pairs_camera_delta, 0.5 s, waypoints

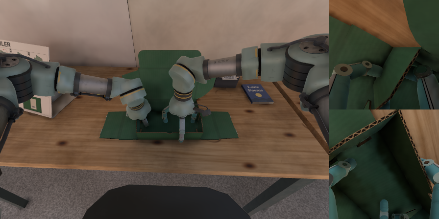R 61 66 623, 0 74 68, -87 34 -36, 111, tips 0 -63 147, 55 32 147, -55 32 146. L -99 37 698, 2 39 92, 51 -79 33, 1, tips 0 7 131, 11 -5 131, -6 -3 130. Base. Head 2 45. Camera 524, 0 -71 -70

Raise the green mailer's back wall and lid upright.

R: position x=+26 y=-49 z=-51 rotation rx=+0.7 ry=-7.9 rz=-6.9 grip=-29 thumb thumb_x=+0 thumb_y=+14 thumb_z=+0 index index_x=-5 index_y=-3 index_z=+0 middle middle_x=+21 middle_y=-12 middle_z=-5 | L: position x=-1 y=+10 z=+10 rotation rx=-0.2 ry=-0.6 rz=+0.1 grip=-1 thumb thumb_x=+0 thumb_y=-5 thumb_z=-3 index index_x=-11 index_y=+5 index_z=-6 middle middle_x=+5 middle_y=+3 middle_z=-4 | base forward=+0 left=+0 turn_left=+0.0 | head pan=-0.1 tilt=+0.0
